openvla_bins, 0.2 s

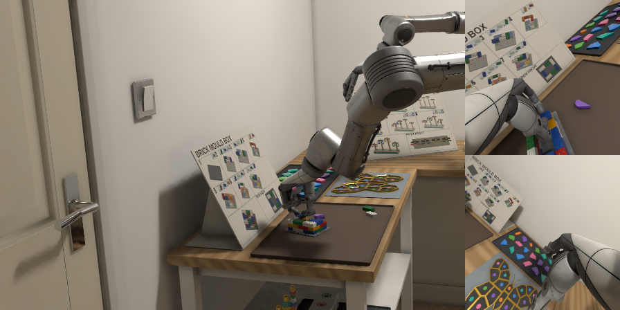R 442 -191 2016, 7 98 19, -97 2 24, 104, tips 9 -10 133, 25 112 135, 7 113 135, -11 113 131. L 183 162 1654, 11 96 25, 79 7 -61, 1, tips 18 -38 122, 19 -64 124, 7 -48 71, -10 -45 64. Camera 528, -6 -98 -19

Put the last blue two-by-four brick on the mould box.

128 128 128 128 128 128 255 128 128 128 128 128 128 128 128 128 128 128 128 128 127 128 129 128 129 0 128 129 128 128 127 128 128 128 128 128 128 128
